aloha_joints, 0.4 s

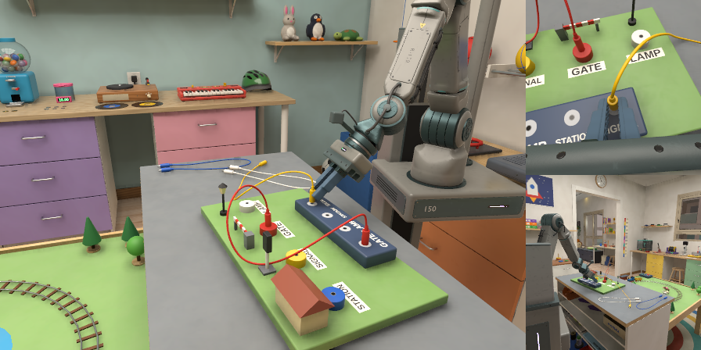R joints 50 15 1 132 -106 21 130, 322 -424 853, 13 -68 -72, -98 -18 0, 12. Torso joints 378. Base. Camera 1051 -601 1187, -93 8 -37, 8 100 0
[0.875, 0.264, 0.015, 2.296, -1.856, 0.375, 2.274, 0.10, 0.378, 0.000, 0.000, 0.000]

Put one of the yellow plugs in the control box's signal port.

[0.878, 0.267, 0.022, 2.302, -1.895, 0.387, 2.316, 0.00, 0.378, 0.000, 0.000, 0.000]
